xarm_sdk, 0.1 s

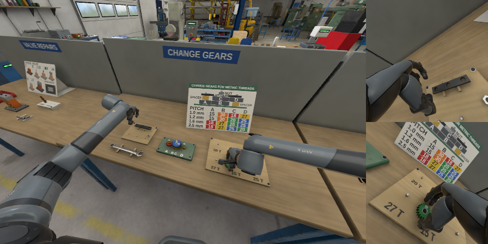R 479 -188 32, 0 -1 -100, 99 -14 0, 48, tips 17 15 124, 27 80 125, 6 79 125, -13 40 66. L 683 396 84, -1 1 -100, -100 -8 0, 24, tips 18 -18 108, 26 -74 109, 6 -44 75, -13 -40 67. Base. Head 7 42. Camera 133 10 602, 74 9 -67, 12 -99 0
right.set_servo_cartesian([479.4, -187.5, 31.6, 179.7, 0.4, 82.1])
right.set_gripper_position(423)
right.move_thumb(17.3, 15.1, 123.5)
right.move_index(26.5, 79.5, 124.9)
right.move_middle(5.6, 79.1, 124.6)
right.move_ring(-13.1, 40.2, 66.3)
left.set_servo_cartesian([683.5, 395.7, 83.8, 179.7, 0.6, -85.5])
left.set_gripper_position(214)
left.move_thumb(17.8, -18.4, 107.5)
left.move_index(26.5, -74.3, 108.7)
left.move_middle(5.6, -43.7, 75.0)
left.move_ring(-13.1, -40.4, 66.8)
base.move(0.0, 0.0, 0.0)
head.move(7.0, 42.1)

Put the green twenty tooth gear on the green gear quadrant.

right.set_servo_cartesian([479.6, -187.5, 26.5, 179.7, 0.3, 82.1])
right.set_gripper_position(434)
right.move_thumb(17.2, 13.7, 123.5)
right.move_index(26.6, 79.2, 124.9)
right.move_middle(5.6, 80.1, 124.6)
right.move_ring(-13.1, 40.2, 67.0)
left.set_servo_cartesian([683.3, 395.7, 83.9, 179.7, 0.6, -85.5])
left.set_gripper_position(213)
left.move_thumb(17.7, -18.4, 107.5)
left.move_index(26.4, -74.4, 108.6)
left.move_middle(5.6, -43.7, 75.6)
left.move_ring(-13.1, -40.4, 67.3)
head.move(7.1, 42.0)
